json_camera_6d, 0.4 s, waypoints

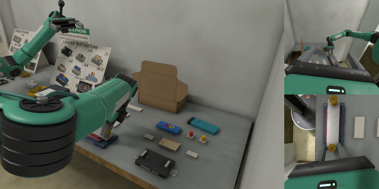R -133 134 762, -36 77 52, 37 -40 84, 38. L -345 -319 954, 56 44 -70, -83 26 -50, 110. Camera 517, 1 -90 -44
{"right": {"position": [-0.133, 0.134, 0.762], "rotation": [-0.857, -0.496, 0.140, 0.368, -0.398, 0.840], "gripper": 0.038}, "left": {"position": [-0.345, -0.319, 0.954], "rotation": [0.041, -0.861, -0.507, -0.825, 0.256, -0.503], "gripper": 0.110}}

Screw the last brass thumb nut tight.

{"right": {"position": [-0.134, 0.134, 0.763], "rotation": [-0.931, -0.164, 0.325, 0.364, -0.402, 0.840], "gripper": 0.038}, "left": {"position": [-0.345, -0.319, 0.955], "rotation": [0.041, -0.861, -0.507, -0.825, 0.257, -0.503], "gripper": 0.110}}
